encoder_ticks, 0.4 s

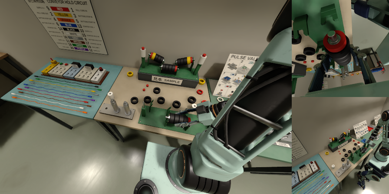R joints -1 17 -40 144 47 63 13, 262 14 123, 0 64 -77, -100 0 -1, 58. Torso joints 380. Base. Camera -8 151 657, 58 13 -80, 21 -98 0
2031,2244,1596,3684,2583,2764,2194,58,380,0,0,2048

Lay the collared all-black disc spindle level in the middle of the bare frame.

2061,2319,1621,3677,2634,2744,2125,48,380,0,0,2048
